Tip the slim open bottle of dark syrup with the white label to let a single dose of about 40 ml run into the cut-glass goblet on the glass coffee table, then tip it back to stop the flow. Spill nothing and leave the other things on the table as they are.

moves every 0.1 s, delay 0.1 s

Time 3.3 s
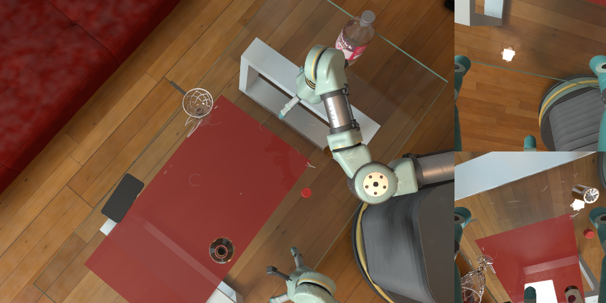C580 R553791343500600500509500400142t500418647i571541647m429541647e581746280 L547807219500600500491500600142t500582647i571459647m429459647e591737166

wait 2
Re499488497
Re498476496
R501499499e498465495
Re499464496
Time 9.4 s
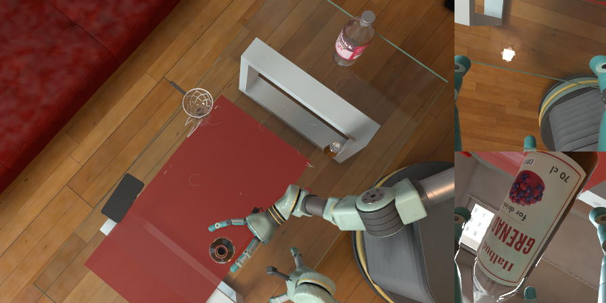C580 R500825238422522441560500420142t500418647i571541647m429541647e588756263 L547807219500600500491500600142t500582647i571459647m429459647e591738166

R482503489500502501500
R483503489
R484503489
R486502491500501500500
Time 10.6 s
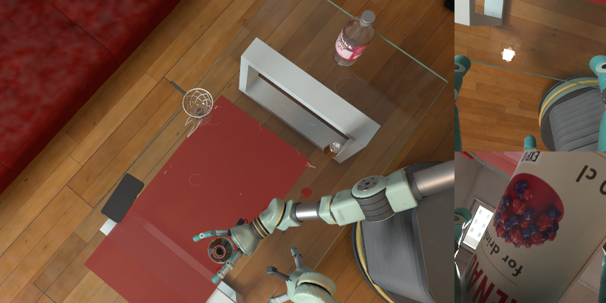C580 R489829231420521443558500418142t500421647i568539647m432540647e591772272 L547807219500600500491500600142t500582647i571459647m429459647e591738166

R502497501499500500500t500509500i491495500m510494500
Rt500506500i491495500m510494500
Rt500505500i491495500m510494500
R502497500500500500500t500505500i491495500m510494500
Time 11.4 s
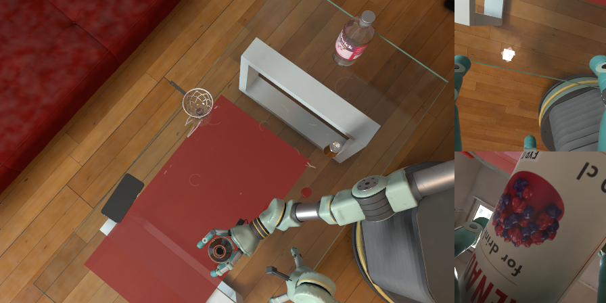C580 R489828231420520443558500418090t500443647i545526647m457525646e591772272 L547807219500600500491500600142t500582647i571459647m429459647e591738166

Rt500508500i490494500m510494500
Rt500508500i490494500m510494500
Rt500512500i490494500m510494500
Rt500512500i490494500m510494500
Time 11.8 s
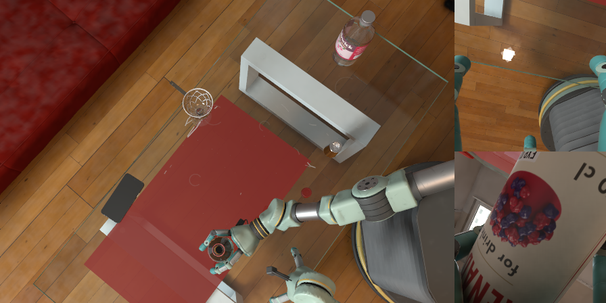C580 R489829231420520444558500418066t500453646i534520647m468519647e591772272 L547807219500600500491500600142t500582647i571459647m429459647e591738166

Rt500498500i490493500m510494500
Rt500504500i496496499m504497499
Rt500515497i486490494m514491494
Rt500526493i476484487m522486487
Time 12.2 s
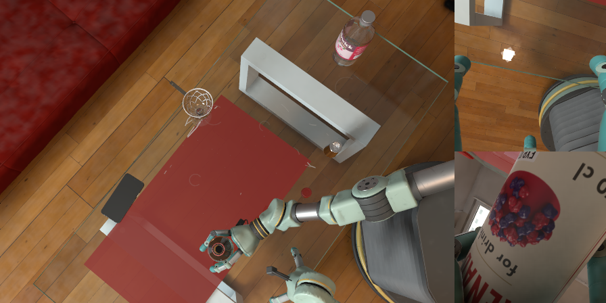C580 R489829231420520444558500418055t500454647i528518647m476515646e591772272 L547807219500600500491500600142t500582647i571459647m429459647e591738166

Rt500527493i474482486m523485487
Rt500523494i481485490m516488491
Ri488487494m509491496
Rm507492497
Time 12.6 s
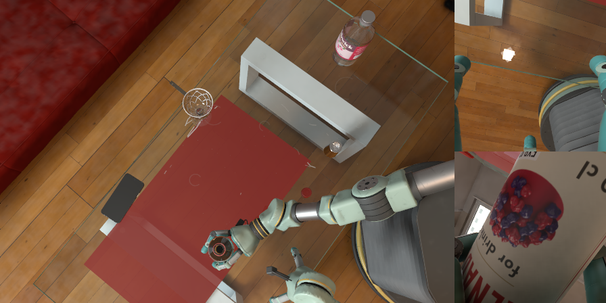C580 R489828231420520443558500418032t500460645i512514640m491509637e591772272 L547807219500600500491500600142t500582647i571459647m429459647e591738166

hold
hold
R502495501
R502492502
R503487502
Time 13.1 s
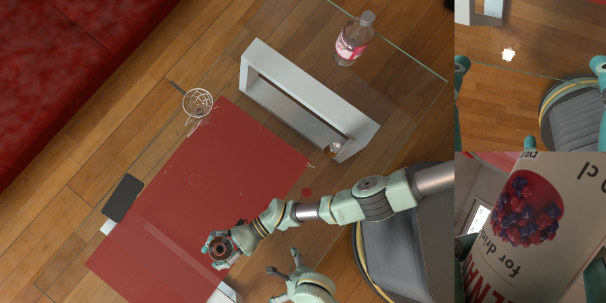C580 R489828231420520443558500418032t500460645i512515640m491510638e591772272 L547807219500600500491500600142t500582647i571459647m429459647e591738166

R503481504499500499500e497480484
R502475507497501498500
R501471511496502496500
R502471520494503494500
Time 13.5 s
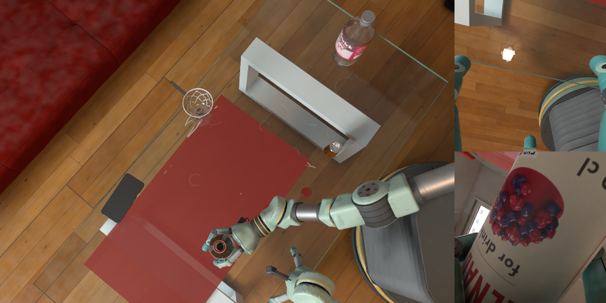C580 R490826233420520443557498418031t500460645i511514640m493510638e590766268 L546808219500600500491500600142t500582647i571459647m429459647e591738166

R502475527492503492500
R502479535488504490500
R501484541486505488500
R502488547484506487500
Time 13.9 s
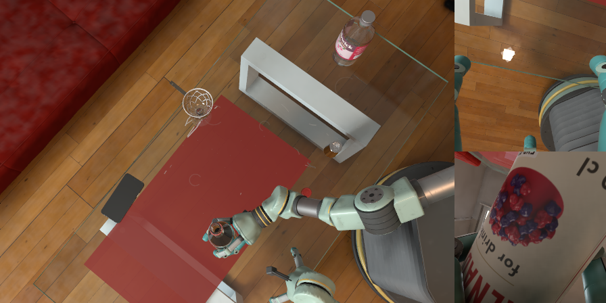C580 R490818241419520444553484417030t500460645i511514640m493510638e588756265 L547807219500600500491500600142t500582647i571459647m429459647e592738166

R502490548484506487500
R502491550484506486500
R501491549483506486500e492496521
R502491550483506486500e493501520
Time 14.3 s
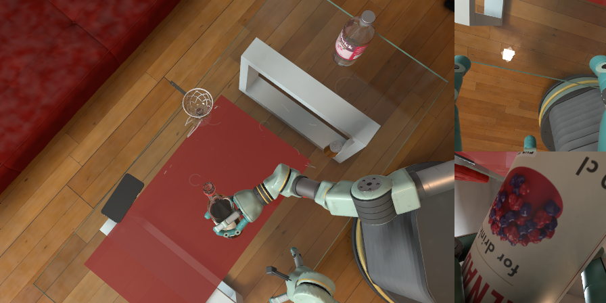C580 R490816257418521446543460419030t500460645i510513640m493510637e584752271 L547807219500600500491500600142t500582647i571459647m429459647e592738166

R502491549483506486500e494504520
R502491550483506486500e493503524
R502491549484506486500e494504524
R502492546485506487500
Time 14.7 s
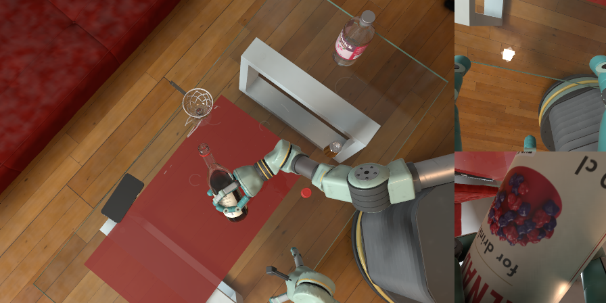C580 R491815275418522447529437428030t500460645i510513640m493510637e583753278 L547807219500600500491500600142t500582647i571459647m429459647e592738166

R502492542486505488500e495504524
R502492535488505490500e496505519
R502493529491504491500e497505515
R502493520494503493500e497502512
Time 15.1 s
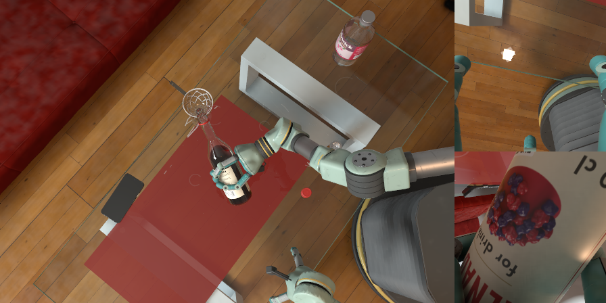C580 R491814290418523448516421440029t500460645i510512640m493510637e581754286 L547808219500600500491500600142t500582647i571459647m429459647e592738166

R502493514496502495500
R502495508
R501495503500500497500
hold
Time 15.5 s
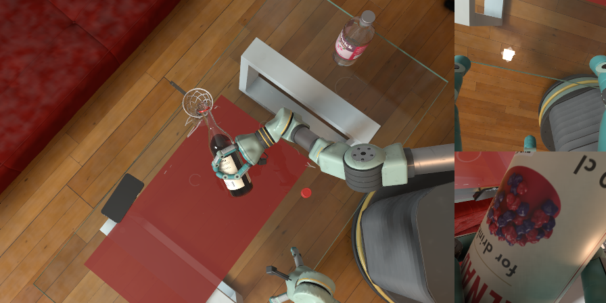C580 R491813296418524449510417446029t500460645i510512640m493510637e581754289 L547807219500600500491500600142t500582647i571459647m429459647e592738166

hold
R502495500501500498500
hold
hold
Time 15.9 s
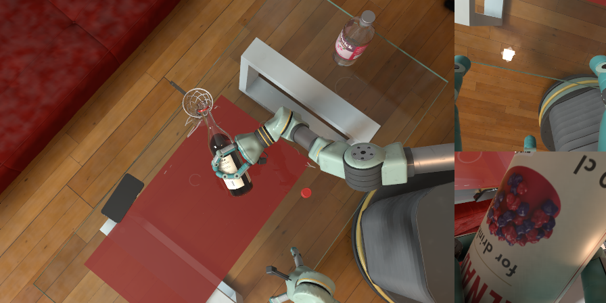C580 R491813296418525448509416446029t500460645i510512640m493510637e581754289 L547807219500600500491500600142t500582647i571459647m429459647e592738166

hold
hold
R502495499
R502494498
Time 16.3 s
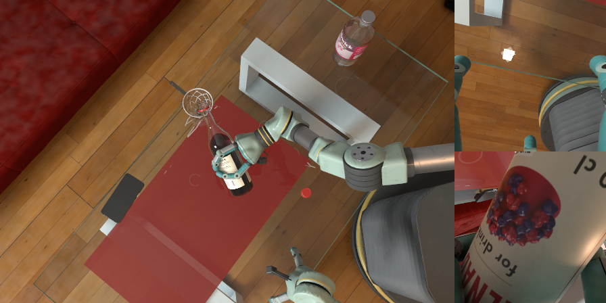C580 R491813296418525448509416446029t500460645i510512640m493510637e581754289 L547807219500600500491500600142t500582647i571459647m429459647e592738166

hold
hold
hold
hold
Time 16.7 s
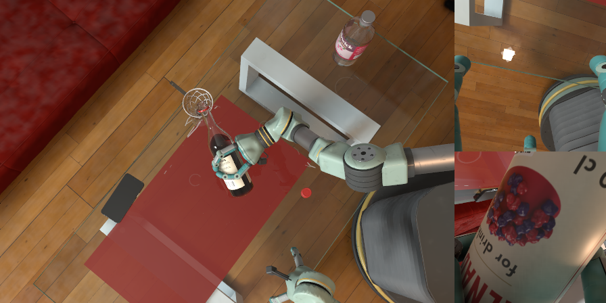C580 R491813296418525448509416446029t500460645i510512640m493510637e581754288 L547807219500600500491500600142t500582647i571459647m429459647e592738166

R502496501500500498500
R501497502498500497500
R500500503495500495500
R499501504493501494500e501513513
